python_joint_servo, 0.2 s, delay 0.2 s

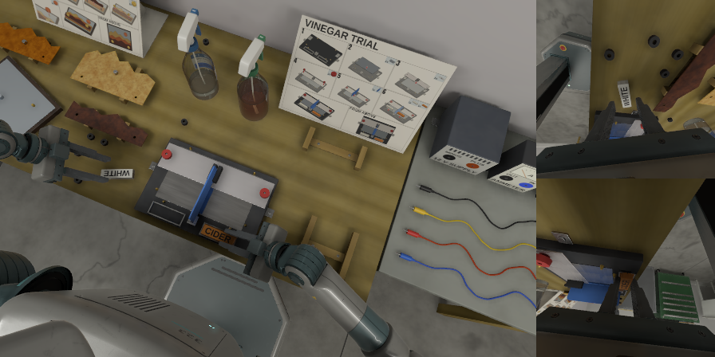R joints 11 38 -54 138 -128 61 156, 290 15 42, -1 77 -64, -100 -1 0, 24. L joints 88 100 -125 129 -91 38 133, 332 403 59, 20 -46 -87, 92 40 0, 48. Torso joints 833. Base. Camera 236 -123 974, 25 11 -96, 38 -92 0
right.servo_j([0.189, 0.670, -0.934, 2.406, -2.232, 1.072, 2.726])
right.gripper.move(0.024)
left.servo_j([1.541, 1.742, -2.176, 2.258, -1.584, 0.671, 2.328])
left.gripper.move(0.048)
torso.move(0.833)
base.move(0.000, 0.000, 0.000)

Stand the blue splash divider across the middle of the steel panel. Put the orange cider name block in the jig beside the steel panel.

right.servo_j([0.191, 0.667, -0.934, 2.406, -2.232, 1.076, 2.729])
right.gripper.move(0.044)
left.servo_j([1.518, 1.693, -2.212, 2.247, -1.639, 0.605, 2.387])
left.gripper.move(0.042)
